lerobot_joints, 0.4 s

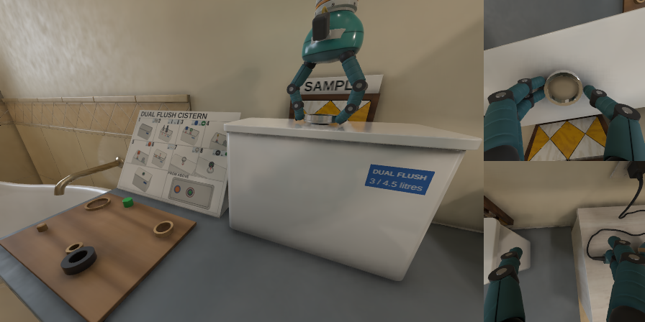R joints 149 82 -138 118 -96 51 -28, 515 -314 1110, 58 -8 -81, -5 -100 7, 126, tips 0 -75 145, 12 74 147, -12 74 146. L joints 115 32 -91 62 113 -86 -55, 549 24 1053, 1 -1 -100, 28 96 -1, 59, tips 0 39 145, 12 -37 147, -12 -38 147. Torso joints 479. Base. Head 23 20. Camera 194 36 1074, 87 37 -34, 39 -92 0
{"right_j1.pos": 149.4, "right_j2.pos": 82.3, "right_j3.pos": -137.9, "right_j4.pos": 117.8, "right_j5.pos": -96.0, "right_j6.pos": 50.7, "right_j7.pos": -27.9, "right_grip.pos": 100, "right_thumb_x.pos": 0.0, "right_thumb_y.pos": -75.3, "right_thumb_z.pos": 145.5, "right_index_x.pos": 11.5, "right_index_y.pos": 73.9, "right_index_z.pos": 146.5, "right_middle_x.pos": -11.5, "right_middle_y.pos": 73.7, "right_middle_z.pos": 146.5, "left_j1.pos": 114.9, "left_j2.pos": 31.6, "left_j3.pos": -91.2, "left_j4.pos": 62.1, "left_j5.pos": 113.0, "left_j6.pos": -85.6, "left_j7.pos": -54.7, "left_grip.pos": 47, "left_thumb_x.pos": 0.0, "left_thumb_y.pos": 38.6, "left_thumb_z.pos": 145.4, "left_index_x.pos": 11.5, "left_index_y.pos": -37.5, "left_index_z.pos": 146.5, "left_middle_x.pos": -11.5, "left_middle_y.pos": -37.7, "left_middle_z.pos": 146.7, "t1.pos": 479.1, "forward.pos": 0.0, "left.pos": 0.0, "turn_left.pos": 0.0, "pan.pos": 22.9, "tilt.pos": 20.0}

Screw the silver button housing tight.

{"right_j1.pos": 149.3, "right_j2.pos": 82.2, "right_j3.pos": -137.9, "right_j4.pos": 117.8, "right_j5.pos": -96.0, "right_j6.pos": 50.7, "right_j7.pos": -27.9, "right_grip.pos": 100, "right_thumb_x.pos": 0.0, "right_thumb_y.pos": -74.6, "right_thumb_z.pos": 145.5, "right_index_x.pos": 11.5, "right_index_y.pos": 73.7, "right_index_z.pos": 146.5, "right_middle_x.pos": -11.5, "right_middle_y.pos": 74.3, "right_middle_z.pos": 146.0, "left_j1.pos": 116.9, "left_j2.pos": 31.5, "left_j3.pos": -95.3, "left_j4.pos": 62.4, "left_j5.pos": 116.3, "left_j6.pos": -83.6, "left_j7.pos": -3.3, "left_grip.pos": 47, "left_thumb_x.pos": 0.0, "left_thumb_y.pos": 38.6, "left_thumb_z.pos": 145.4, "left_index_x.pos": 11.5, "left_index_y.pos": -37.1, "left_index_z.pos": 146.7, "left_middle_x.pos": -11.5, "left_middle_y.pos": -38.2, "left_middle_z.pos": 146.8, "t1.pos": 479.3, "forward.pos": 0.0, "left.pos": -0.1, "turn_left.pos": 0.0, "pan.pos": 22.9, "tilt.pos": 20.0}
